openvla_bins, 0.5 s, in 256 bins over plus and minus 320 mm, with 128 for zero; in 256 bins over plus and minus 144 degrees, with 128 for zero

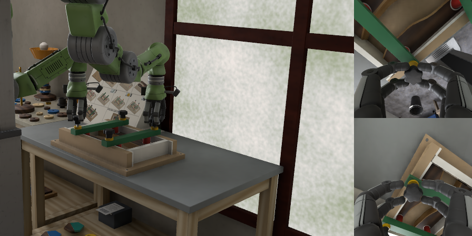R -83 20 1731, -4 97 24, -20 23 -95, 32, tips 18 -24 130, 18 24 130, -18 24 130, -18 -24 130. L -361 12 1695, -5 97 24, 5 24 -97, 13, tips 19 15 129, 18 -14 129, -18 -14 129, -18 16 129. Base. Camera 1333, 4 -97 -24

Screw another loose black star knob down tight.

128 128 128 128 129 128 49 128 130 128 128 126 128 128 126 128 128 130 128 128 130 128 128 130 128 0 128 128 128 128 128 128 128 128 128 128 128 128 128 128 128
